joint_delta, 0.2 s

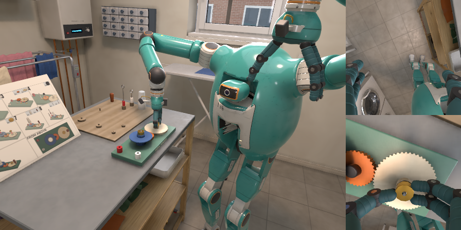R joints 85 81 -89 131 84 -67 -159, 336 -251 52, 1 3 -100, -68 -73 -3, 20, tips 0 -19 128, 12 19 131, -12 17 130. L joints 116 79 -66 96 118 -115 141, 395 279 404, 0 0 -100, 0 -100 0, 126, tips 0 75 145, 12 -74 147, -12 -74 147. Torso joints 481. Base. Camera 899 482 540, -61 -67 -42, -76 65 5

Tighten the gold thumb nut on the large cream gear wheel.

R488501515499499499747485t500513493i500485493m500487493 L500501500500500500500500 B500500500
